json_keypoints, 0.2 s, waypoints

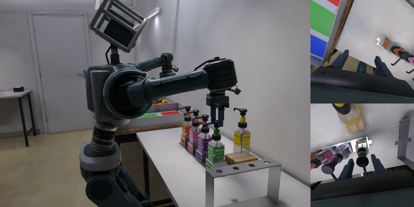R 432 -158 227, 0 0 -100, -2 -100 0, 52. L 371 321 293, 1 0 -100, 28 -96 0, 78. Base. Camera -69 -1010 524, 25 94 -21, 96 -27 -4
{"right": {"points": [433.0, -157.8, 346.9, 433.1, -122.5, 226.7, 431.9, -194.2, 227.0]}, "left": {"points": [369.4, 320.4, 412.8, 384.3, 274.0, 292.8, 356.9, 367.8, 292.9]}, "base": [0.0, 0.0, 0.000]}

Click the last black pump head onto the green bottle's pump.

{"right": {"points": [425.9, -174.1, 376.0, 426.9, -125.4, 255.8, 425.3, -223.8, 256.1]}, "left": {"points": [369.1, 320.5, 412.6, 384.0, 274.1, 292.5, 356.6, 367.9, 292.6]}, "base": [-0.2, 0.0, 0.000]}
